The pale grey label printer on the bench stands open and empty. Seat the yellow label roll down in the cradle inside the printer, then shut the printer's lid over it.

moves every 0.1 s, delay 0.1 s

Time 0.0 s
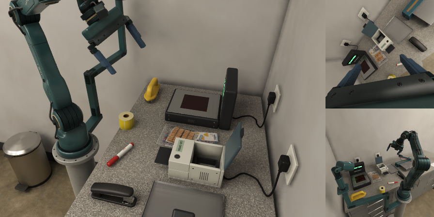C535 R475575412555583493437536431110

hold
R501503502504503499500
R502509505510507498500
R503516509518513500500
R503522513525518503500
R504527516530522506500
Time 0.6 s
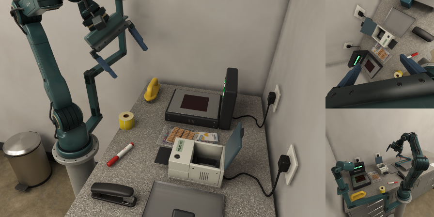C535 R476579415555583501429548448110

R504530518534525509500
R503531519535526513500
R502530518534526516500
R502530519532526519500
R501530519530526521500
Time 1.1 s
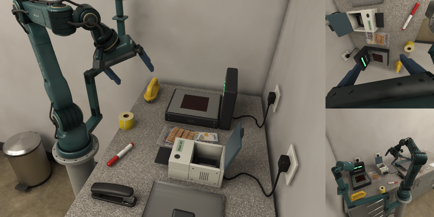C535 R477595424543585530410540516110

R500529519528526525500
R500529518526525528500
R499528518523524530500
R498528517520523532500
R498527517517522535500
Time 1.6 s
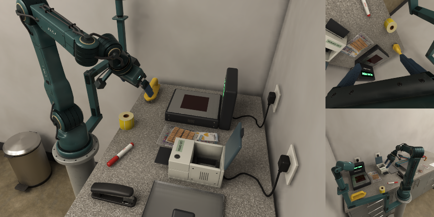C535 R477610434521581554424478562110

R498527517515522537500
R497527516511521538500
R496527516508520539494
R496526516504518540500
R495526515501517541488
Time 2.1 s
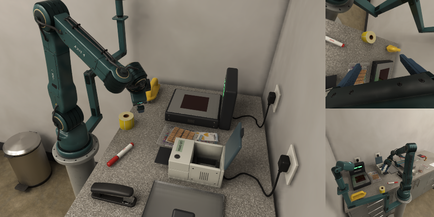C535 R475625443490572568485431571110

R495527514498517542500
R494527514495516542497
R494532513492514542500
R493537512490513540500
R492540510488511537500
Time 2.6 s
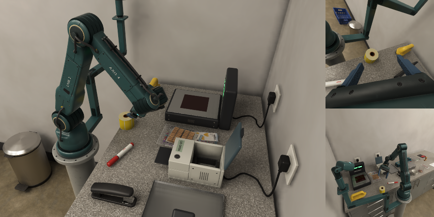C535 R472640450459559570553453571095

R491539507487508531500
R492533505488505524500
R495524503489503517500
R498514501493502509500
R499506500497501503500
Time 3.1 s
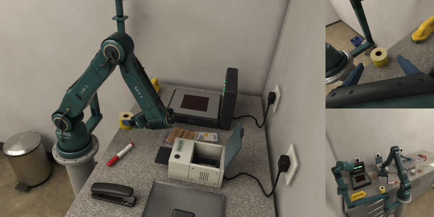C535 R468657454441550564573498569095

hold
hold
R500500501
R495506505
R490512509500500500497
R487515512
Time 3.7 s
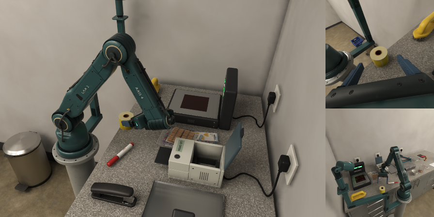C535 R467659454441550564573500568095

R487515512
R489513511
R490512510499500499492
R492511509
R493509508
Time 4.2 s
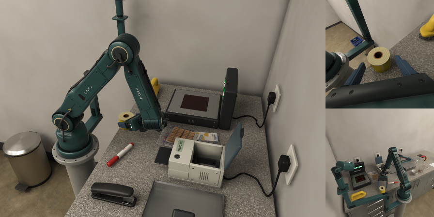C535 R461666460441550563573500568084

R496506505
R498502502
hold
R500500500500500500460
R500500500500500500460
R500500500500500500460
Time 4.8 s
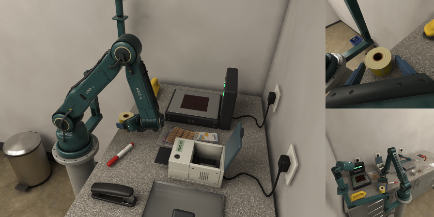C535 R459669463441551563573500568084

hold
R500500500500500500460
R500500500500500500490
R500500500500500500490
R500500500500500500490
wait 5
R501489500501501499500
R502478501502502498500
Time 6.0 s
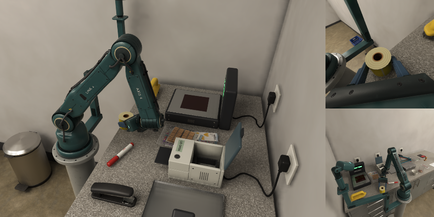C535 R459669462441551563573500568063

R508468502503505495500
R516463503504509491500
R531467505506514485500
R544475506506518481500
R552482506504520479500
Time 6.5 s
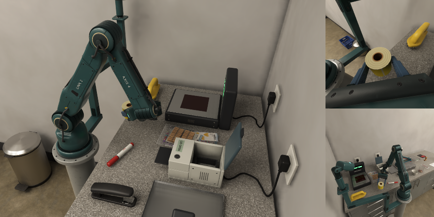C535 R466654464458554573580485558063

R554485506502521477500
R554487505498520477500
R555487502495520477500
R550488498492520479500
R546489493489520479500
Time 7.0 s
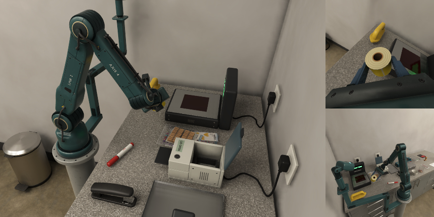C535 R494645467509560579583451528063

R540491487486520481500
R536491483484520483500
R531491478481520486500
R527492474479520489500
R524492471478520492500
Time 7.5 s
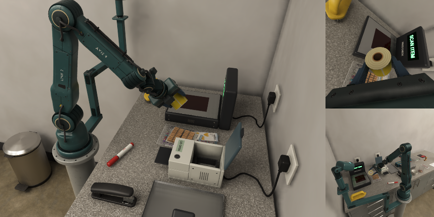C535 R514640460554567552571431516063

R521492469477519495500
R518492466476519499500
R516493464476520502500
R513494462477520506500
R511495461479520510500
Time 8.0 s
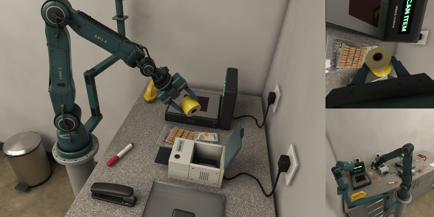C535 R526636442567574496573435520063

R510496459481519513500
R508498458483519516500
R506500456486519519500
R504501455490519521500
R503502454494519523500
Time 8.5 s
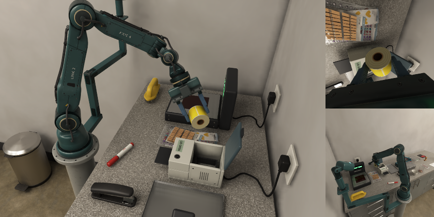C535 R531634423541580457591459510063

R503503456498518522500
R506509463501516519500
R509515469503514515500
R510518480503509510500
R510516488502505505500
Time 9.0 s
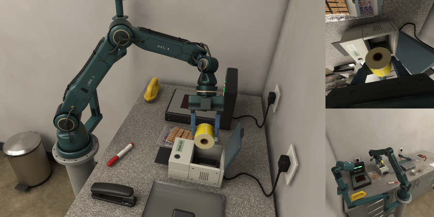C535 R534638402495586449598494481063

R507510495501502502500
hold
R500500500
hold
R500500500
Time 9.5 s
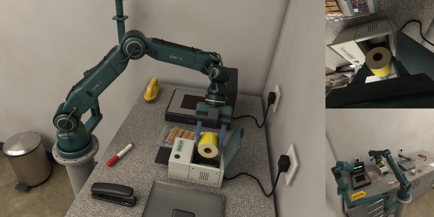C535 R536643399489587451597500477063

R500505500
R500512500
R500517499
R500518499
R500519499
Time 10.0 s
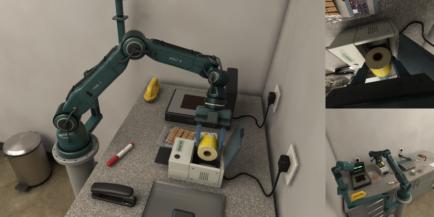C535 R536647398489587451597500477063

R500518500500500501500
R500515500
R500512500
R500510500
R500510500
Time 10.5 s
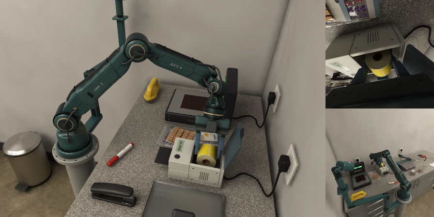C535 R536656398488586451597501477063

R500510500
R500510500
R500510500
R500510500
R500510500
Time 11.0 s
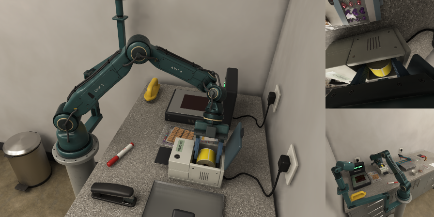C535 R536661398488586451597501477063

R500509501
R500505501
hold
hold
R500501500500499500510
R500501500500499500504
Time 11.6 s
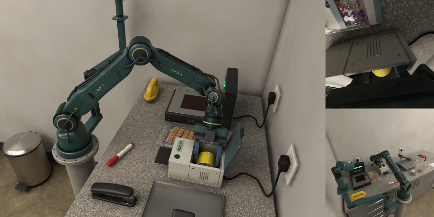C535 R536665398488586451597500477063

R500501500500500500500
hold
hold
hold
hold
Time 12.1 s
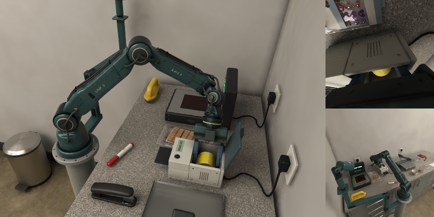C535 R536665398488586451597500477067

hold
hold
hold
R500491500
R500481500
R500475500
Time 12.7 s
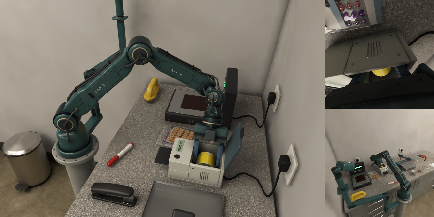C535 R536664398488586451597500477067

R500473500500500500465
R500467500499499498500
R502462499498498494460
R507458496498497487460
R512455493499495481467
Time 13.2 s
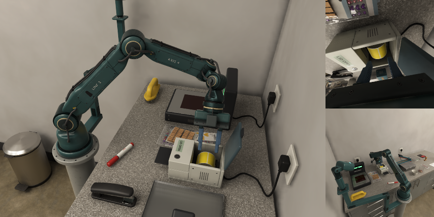C535 R537647398493586450598496479033

R516454492502494476500
R519456492507493474500
R523459493512493475500
R528465493516492477500
R535479493517493482500
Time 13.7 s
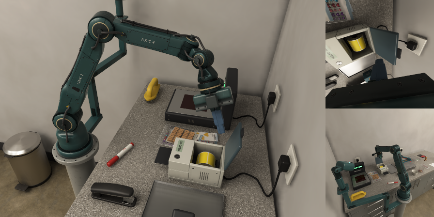C535 R546624394533585459590458486000

R539493493517494487500
R535507494513495493500
R529515495509497496500
R521519496
R514517497502499499500
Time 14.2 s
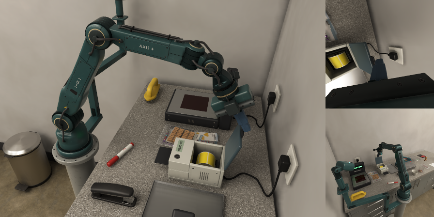C535 R563621392553583485581445481000

R507510498
hold
hold
R500500500
R499500500
R494498502
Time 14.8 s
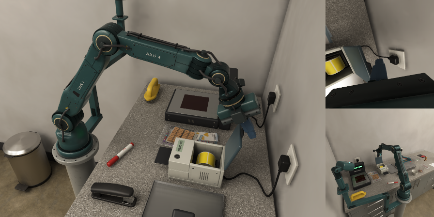C535 R567626391554583487581444481000

R487496504
R479495506
R472495507500500499500
R465498509500500497500
R461503510499500495500
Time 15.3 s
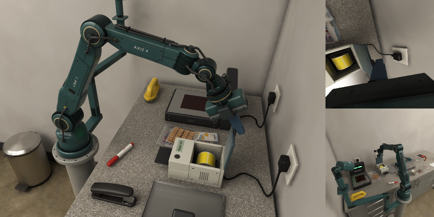C535 R557624393555582487580443481000

R459509510498500494500
R461514510498500494500
R464520509498500493500
R467525508498500493500
R472528507498500493500
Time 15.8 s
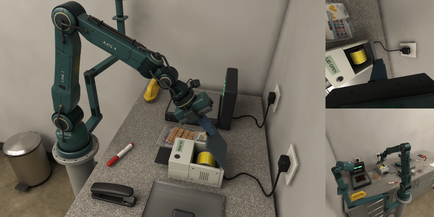C535 R537631398565574484572433483000

R478529506499500494500
R486525504499500495500
R492520502499500496500
R495517501
R497515501500500499500
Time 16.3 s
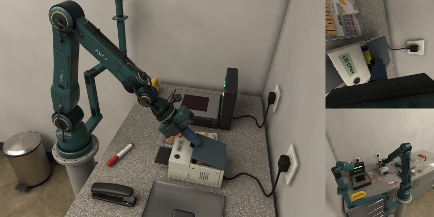C535 R528643400572567483565426484000

R498513500
R499510500
R500508500
R500508500
R500510500
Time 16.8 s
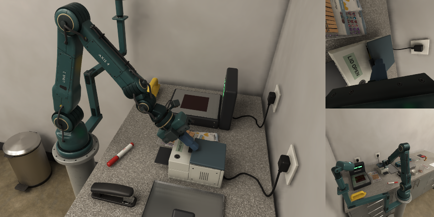C535 R527648400573566483565425484000

R500512500
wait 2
R500508500
hold
R500507500
R500498500
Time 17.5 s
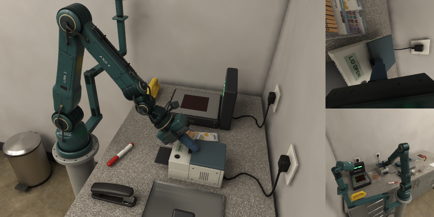C535 R527650400573566482564425485000

R500486500500500502510
R499472501500500501509
R497461501500500500540
R492455502500500500540
R487454503500500500540
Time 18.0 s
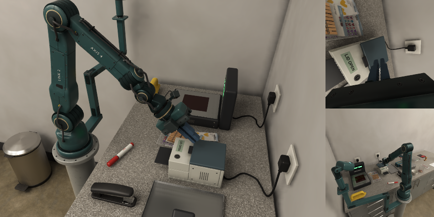C535 R526637401572567482565426484008

R483453504500500500540
R483457504500500500540
R486467504500500500540
R490478503500500500540
R495488501500500500527
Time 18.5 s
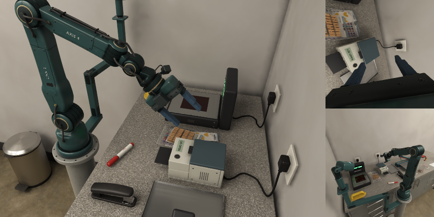C535 R518616403572567482565426484094

hold
hold
hold
hold
hold
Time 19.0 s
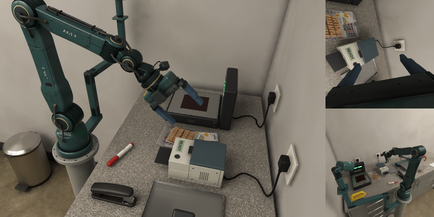C535 R518614403572567482565426484110

hold
hold
hold
hold
hold
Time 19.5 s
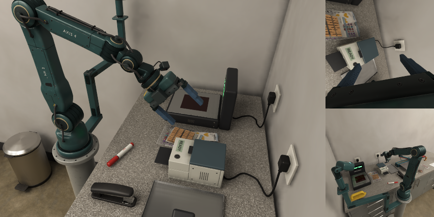C535 R518614403572567482565426484110

done
